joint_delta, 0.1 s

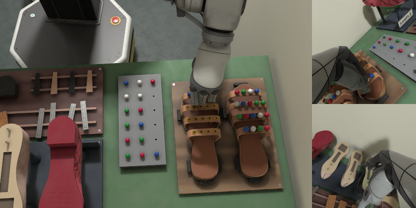R joints 87 30 -58 91 -125 95 -108, 630 55 301, 0 0 -100, 100 0 0, 104, tips 9 -10 133, 25 112 135, 7 113 135, -11 113 131. L joints -3 43 15 113 49 -72 -3, 523 541 59, 7 -1 -100, -99 12 -7, 0, tips 19 -45 121, 20 -56 123, 7 -47 75, -11 -44 67. Torso joints 746. Base. Camera 862 483 839, -37 -5 -93, -9 100 -2

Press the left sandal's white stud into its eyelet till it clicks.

R500498499496499499498500 L497493494487496513490501t500498500i500502499m500500497r500500497 B500500500
